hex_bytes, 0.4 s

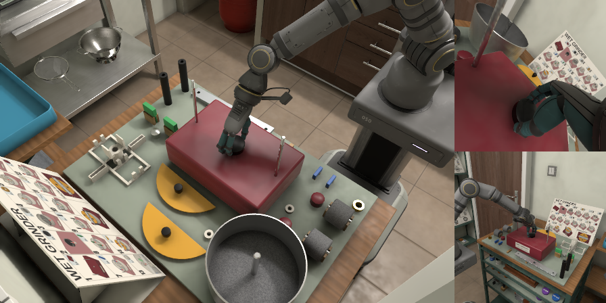R 23 710 541, 0 100 -2, -65 -2 -76, 46, tips 13 10 104, 19 68 106, 4 70 105. Base. Camera 828, 0 81 59, 100 0 0

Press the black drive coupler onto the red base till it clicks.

80080C70E800800800A5182B9607407FA7047998017717CE800800800
